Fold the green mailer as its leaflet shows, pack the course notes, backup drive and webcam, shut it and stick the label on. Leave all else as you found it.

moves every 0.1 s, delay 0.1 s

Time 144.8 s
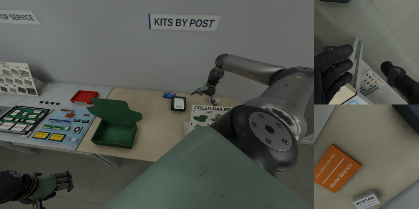C550 R589647383500600500439500579126t500405632i523593635m500593634r477593634e616554318 L396644252500600500421500439040t500530645i523472646m500472647r477472646e364543194 E462550

hold
R511505497501493500500
R522510495501486500500
R526512494500484500500e504505493
R525512495500484500500
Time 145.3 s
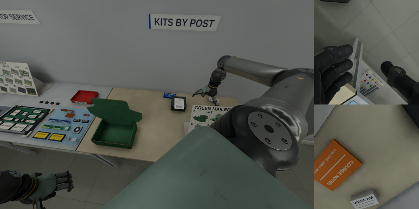C550 R595650382500600500429500570126t500405632i523593634m500593634r477593634e618555316 L396644252500600500421500439040t500530645i523472646m500472647r477472646e365543194 E462550

R524513496501483500500
R525513494500483500500
R525512495500483500500
R525512495501483500500
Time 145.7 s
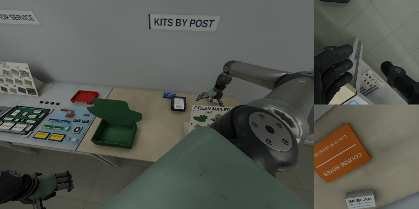C550 R606656380499600500413499550126t500405632i523593634m500593634r477593634e619556314 L396645252500600500421500439040t500530645i523472646m500472647r477472646e364543194 E462550

R525513495501483500500
R525513494500483500500
R524515495501483500500
R523521495501485500500
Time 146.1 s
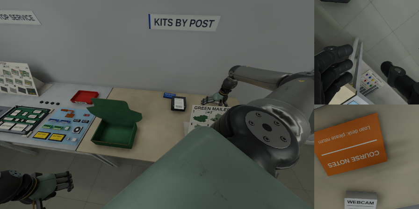C550 R618664379499600500403499523126t500405632i523593634m500593634r477593634e619555313 L396645252500600500421500439040t500530645i523472646m500472647r477472646e364543194 E462550

R517532495501490499500
R508539495500495499500
R503532496500498500500e486500520
R500520498e489499514
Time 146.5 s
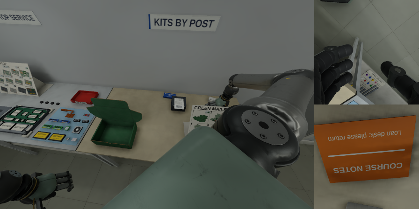C550 R623677377499600499401499513126t500405632i523593634m500593634r477593634e614556321 L396645252500600500421500439040t500530645i523472646m500472647r477472646e364543194 E462550

R500515498e491501512
R500513499501500500500
R500507499
hold
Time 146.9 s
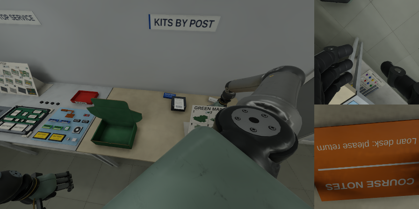C550 R623684377499600500401499512126t500404631i523594634m500594634r477593634e612556324 L396645252500600500421500439040t500530645i523472646m500472647r477472646e365543194 E462550

R500504499t500502501i500499500
hold
Rt500503503i500498501m500499501
Rt500502502i500498501m500497501r500498501
R500501499t500505504i500494504m500494504r500494504
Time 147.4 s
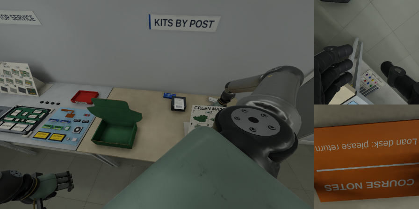C550 R623684377499600500401499512126t500403630i523593634m500593634r477593634e612557325 L396645252500600500421500439040t500530645i523472646m500472647r477472646e365543195 E462550

R500499499t500507505
R501497499m500494504r500495504
R501495499i500495504m500495504r500495504
R500494499t500505504i500495504m500495504r500495504
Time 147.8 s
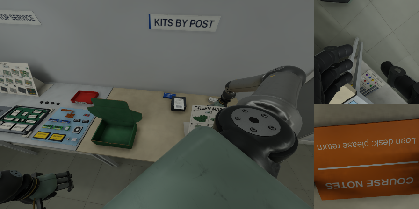C550 R623682377499600500401499512126t500408634i523588638m500588638r477588638e612556323 L396645252500600500421500439040t500530645i523472646m500472647r477472646e364543194 E462550

R499494498t500505504i500495504m500495504r500494504
Rt500504504i500494504m500494504r500494504
Rt500505504i500494504m500494504r500494504
Rt500507505i500494504m500494504r500494504
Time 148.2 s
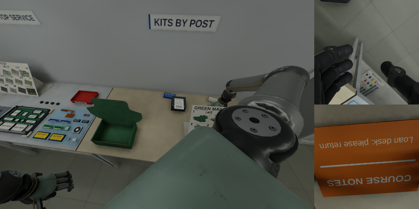C550 R623681377499600500401499512126t500412638i523582642m500582642r477582642e613556322 L396645252500600500421500439040t500530645i523472646m500472647r477472646e364543194 E462550

Rt500510505i500494503m500494503r500494503
Rt500509506i500493504m500493504r500493504
Rt500503501i500493503m500493503r500493503
Rt500504502i500497501m500498501r500498501
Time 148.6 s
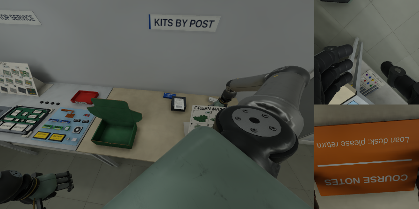C550 R623681377499600500401499512126t500415640i523579644m500579644r477579644e613555322 L396645252500600500421500439040t500530645i523472646m500472647r477472646e364543194 E462550

Rt500509504i500496501m500497501r500497501
R501499499t500514506i500495502m500495502r500495502
R500488499m500494502r500494502
R499475499t500514506i500493503m500493503r500493503
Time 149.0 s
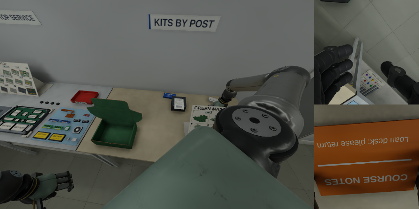C550 R623679377499600500401499512126t500417641i523579644m500579644r477579644e614555321 L396645252500600500421500439040t500530645i523472646m500472647r477472646e364543194 E462550

R500460500i500492503m500492503r500492503
R500453500t500512505
R500468500
hold
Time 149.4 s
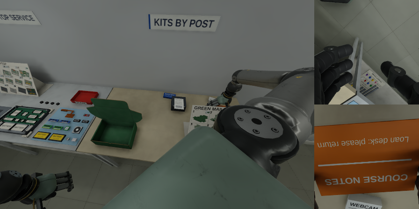C550 R623663378499600501401499512126t500417640i523579644m500578644r477578644e619552314 L396645252500600500421500439040t500530645i523472646m500472647r477472646e364543194 E462550

hold
hold
hold
hold
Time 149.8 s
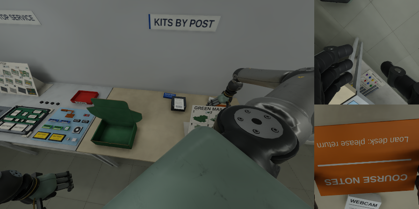C550 R623664377499600500401499512126t500417640i523578644m500578644r477578644e619552313 L396645252500600500421500439040t500530645i523472646m500472647r477472646e364543194 E462550

hold
R499498498
hold
hold
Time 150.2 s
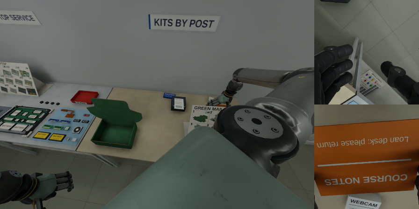C550 R623664377499600500401499512126t500417640i523578644m500578644r477578644e619552313 L396645252500600500421500439040t500530645i523472646m500472647r477472646e364543194 E462550

hold
hold
R480488501500498499500
R460477505500496499500
R450473507500495500500
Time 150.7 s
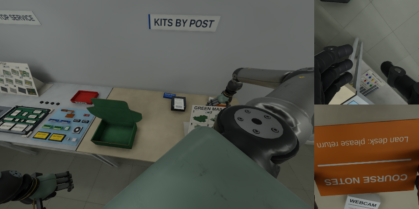C550 R614659379500600500400500509126t500417640i523578644m500578644r477578644e619551313 L395645252500600500421500439040t500530645i523472646m500472647r477472646e364543194 E462550

R450476506500495500500
R449480506500495500500
R449485506500495500500
R447490506500494500500
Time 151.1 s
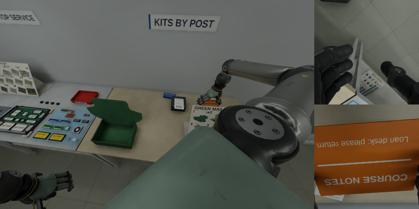C550 R593651382500600500400500502126t500417640i523578644m500578644r477578644e617551318 L396645252500600500421500439040t500530645i523472646m500472647r477472646e364543194 E462550

R447494505500494500500
R446496505500494500500
R445497506500494500500
R446498506500494500500
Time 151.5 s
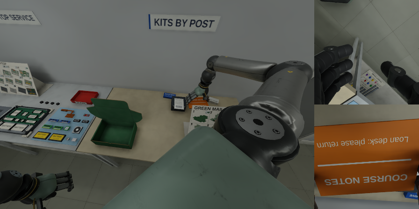C550 R569650385500600500400500493126t500417640i523578644m500578644r477578644e609553328 L396645252500600500421500439040t500530645i523472646m500472647r477472646e364543194 E462550

R447498505500494500500
R447498503500493500500
R446498499500493501500
R448498491500494501500
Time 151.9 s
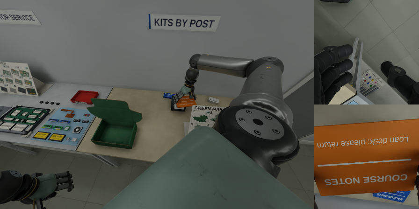C550 R549650387500600500401500484126t500417640i523578644m500578644r477578644e597555338 L396645252500600500421500439040t500530645i523472646m500472647r477472646e365543194 E462550

R452499481500495500500e476499517
R459499468500496500500e483498511
R465498459500497500500
R473500452500497500500
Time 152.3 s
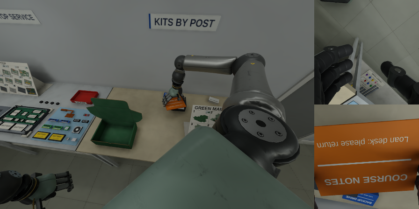C550 R530649377500600500403500477126t500417640i523578644m500578644r477578644e590555343 L396645251500600500421500439040t500530645i523472646m500472647r477472646e365543194 E462550

R477501451
R479500450500498501500
R479500450
R478500449499498500500e482499510
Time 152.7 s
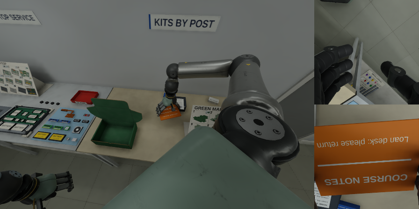C550 R519650356500600501403500474126t500417640i523578644m500578644r477578644e587557345 L396645252500600500421500439040t500530645i523472646m500472647r477472646e365543194 E462550

R478500449499498500500e472490514
R478500450e466488515
R477500452500499500500e460492516
R471500455499500500500e447490517
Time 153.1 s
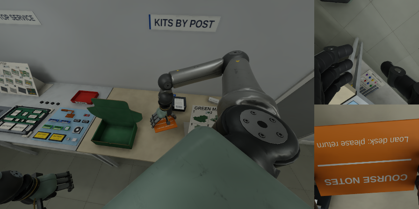C550 R508651332500600501404500472126t500417640i523578644m500578644r477578644e573553351 L396645252500600500421500439040t500530645i523472646m500472647r477472646e365543194 E462550

R465499462499502500500e439493514
R456498472500504501500e434492510
R451499482500506501500e433490504
R448497493499508500500e443493500
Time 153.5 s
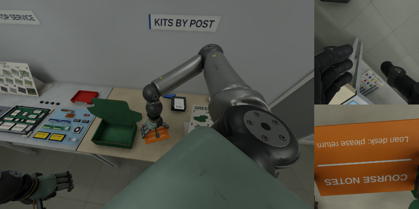C550 R490650320500600501403500477126t500417640i523578644m500578644r477578644e546548356 L396644252500600500421500439040t500530645i523472646m500472647r477472646e365543194 E462550

R447497500499509500500e449497496
R447497503500509501500
R448497504500509501500
R448497504500509501500t500514506i500494503m500494503r500494503
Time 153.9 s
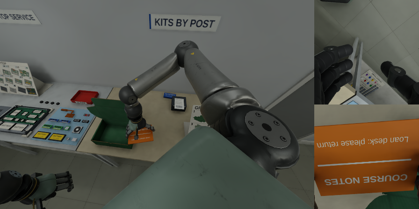C550 R469650320500600500401500489126t500417640i523578644m500578644r477578644e525548354 L396645252500600500421500439040t500530645i523472646m500472647r477472646e365543194 E462550

R448497504500509501500
R448497504500509501500
R447497504500509501500e456493480
R448497504500509501500e456489477
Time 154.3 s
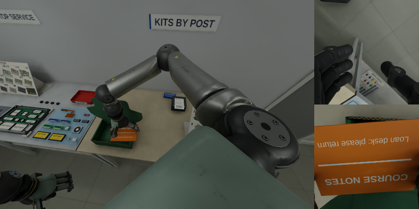C550 R446649322500600499400500503126t500417641i523579644m500579644r477579644e506548347 L396645251500600500421500439040t500530645i523472646m500472647r477472646e365543194 E462550

R450496504501509502500e461495477
R471498502
R492498501
R502498501
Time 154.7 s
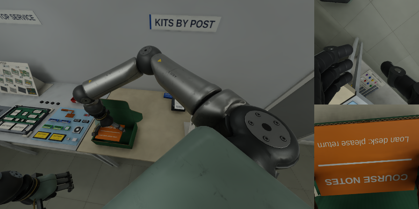C550 R429649324499600500401499513126t500417641i523579644m500579644r477579644e496547341 L397645252500600500421500439040t500530645i523472646m500472647r477472646e366543194 E462550

hold
R502502502
R502514511
R503527520
